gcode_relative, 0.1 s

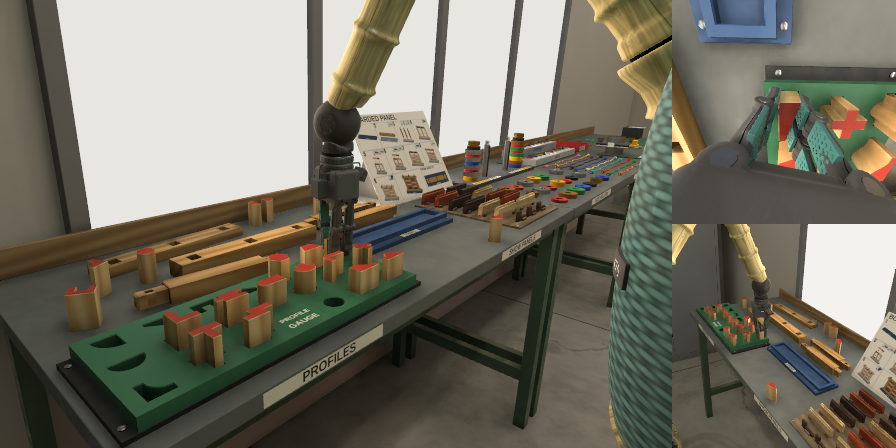R 635 -282 53, 0 -1 -100, -81 58 -1, 21. Base. Camera 300 518 354, 37 -88 -29, -92 -39 1

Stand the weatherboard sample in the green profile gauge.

G91 G1 X-0.3 Y0.2 Z1.0 A0.0 B0.0 C0.0 S30.8
